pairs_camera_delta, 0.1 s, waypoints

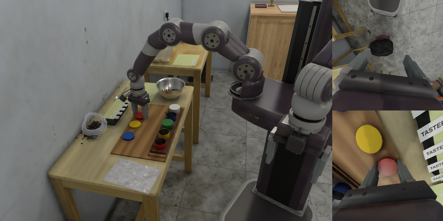R -125 20 1311, 4 84 55, -82 -28 50, 52. L 300 133 636, 4 83 55, 77 32 -55, 94. Base. Camera 755, -4 -83 -55

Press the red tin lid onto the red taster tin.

R: position x=+0 y=+0 z=+0 rotation rx=+0.0 ry=-0.1 rz=+0.1 grip=-10 | L: position x=+0 y=+0 z=+0 rotation rx=+0.0 ry=+0.0 rz=+0.1 | base forward=+0 left=+0 turn_left=+0.0
